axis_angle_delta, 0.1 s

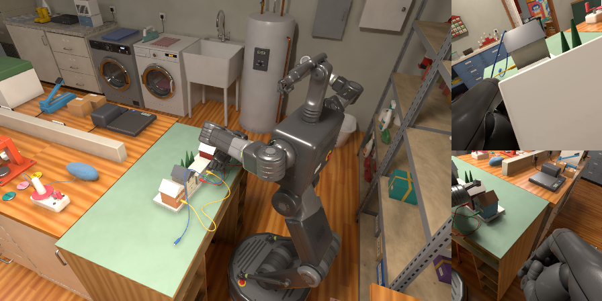R 327 -475 1134, -21 36 -91, 87 50 0, 0, tips 21 44 80, 18 48 125, 6 44 74, -10 40 66, -23 39 60. L 398 83 902, 25 38 -89, 17 -92 -35, 0, tips 15 -37 106, 18 -56 109, 7 -45 62, -10 -43 56, -22 -42 51. Base. Camera -291 849 1865, 48 -61 -63, -78 -63 2

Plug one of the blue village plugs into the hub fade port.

right position: 0.1 0.0 0.0; rotation: 0.19 0.98 0.04 0.1; thumb: 0.0 0.0 0.0; index: 0.0 0.0 0.0; middle: 0.0 0.0 0.1; ring: 0.0 -0.1 0.1; little: 0.0 0.0 0.0
left position: 0.7 -0.1 0.0; rotation: -0.31 -0.88 -0.36 0.3; thumb: 0.5 -2.0 -1.3; index: 0.5 2.1 -1.6; middle: 0.0 0.0 0.0; ring: 0.0 0.0 0.0; little: 0.0 0.0 0.0
base: 0.0 0.0 0.0
